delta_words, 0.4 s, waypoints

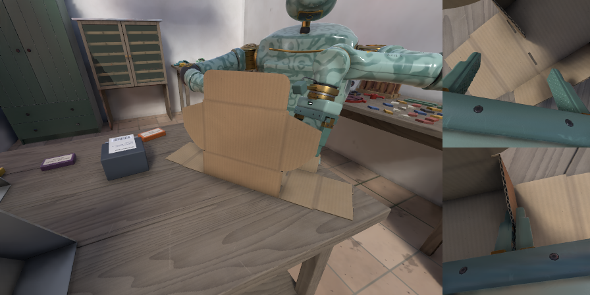R -31 329 553, -29 79 -55, -89 0 46, 2. L 214 252 471, -26 94 -21, -24 15 96, 93. Base. Camera 365, -1 48 88, 100 1 0

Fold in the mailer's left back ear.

R down 9 tipaway 1 tipright 1 close 2 L right 2 down 4 away 43 tipnear 3 cw 29 tipright 14 open 17 B500500500
